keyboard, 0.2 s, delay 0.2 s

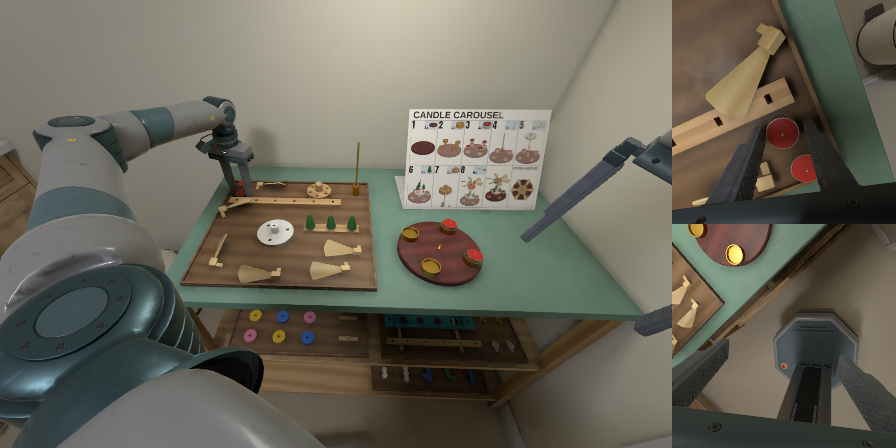R 292 259 192, -25 96 8, 60 22 -77, 128. L -317 538 741, 0 100 0, -95 0 31, 47. Base. Head 40 43. Camera 569, 0 68 73, 100 0 0

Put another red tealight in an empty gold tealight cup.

L> x40
